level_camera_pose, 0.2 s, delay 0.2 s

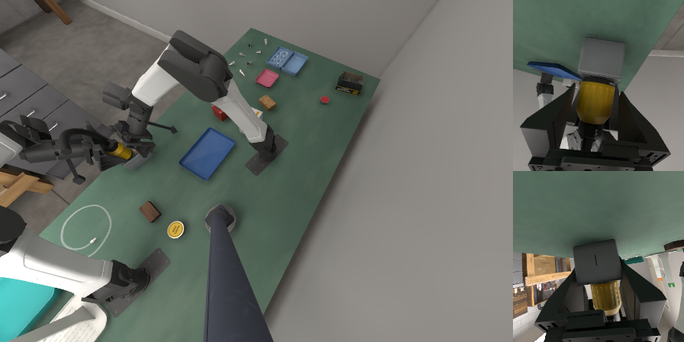R -447 588 315, -54 63 -56, 72 -1 -70, 60. L -488 543 279, 64 60 47, -60 1 80, 75. Camera 619, 0 93 36, 100 0 0
R388647329446563444572499430060 L378636320564560547440501580075

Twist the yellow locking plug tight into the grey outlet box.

R388647329446563444572499430050 L372633313562560550437500578075
